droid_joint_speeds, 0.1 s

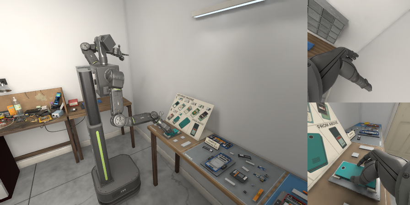R joints -17 21 2 102 -26 -59 122, 418 -416 794, 62 -1 -79, -1 -100 0, 22, tips 13 15 104, 13 62 105, 5 38 53, -9 36 48, -18 35 43. L joints 26 136 -8 135 -116 70 12, 418 446 1371, 96 17 -22, 23 -92 31, 81, tips 13 10 103, 18 -89 104, 3 -90 105, -11 -90 102, -24 -88 86. Torso joints 800. Base. Camera -242 -1222 1439, 49 80 -35, 84 -53 -3

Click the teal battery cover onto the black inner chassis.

[0.01, -0.02, 0.00, -0.06, -0.03, 0.05, 0.02, 0.91, 0.005, 0.010, -0.010, 0.014, -0.020, -0.010, 0.000, 0.000, 0.000, 0.000, 0.000, 0.000, 0.000, 0.000, 0.000, -0.03, 0.00, 0.02, -0.01, 0.01, 0.00, 0.01, 0.00, 0.000, 0.000, 0.000, 0.000, 0.000, 0.000, 0.000, 0.000, 0.000, 0.000, 0.000, 0.000, 0.000, 0.000, 0.000, -0.001, 0.000, 0.000, 0.00]
